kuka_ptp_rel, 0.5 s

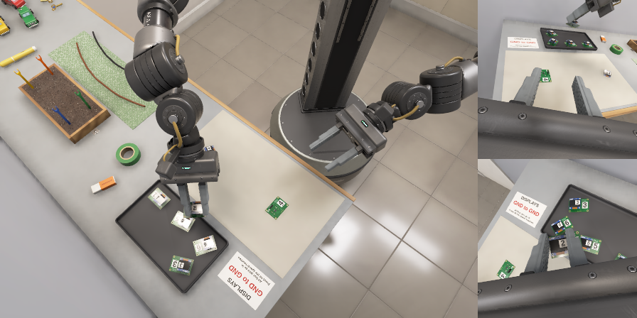R joints 44 60 -42 80 -50 -23 -93, 645 -531 943, 63 2 -77, -4 -100 -5, 26. L joints 44 -3 -71 76 -12 -21 -136, 545 -252 950, 41 -85 -33, -90 -44 1, 48. Torso joints 806. Camera 845 -427 1556, -45 -1 -89, 5 100 -4

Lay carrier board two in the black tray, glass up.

R: PTP_REL {A1 4.27, A2 -7.78, A3 -4.14, A4 -25.90, A5 10.64, A6 2.15, A7 -11.54}
R: GRIP(0.8)
L: PTP_REL {A1 -0.03, A2 0.04, A3 -0.02, A4 0.14, A5 0.03, A6 -0.09, A7 -0.01}
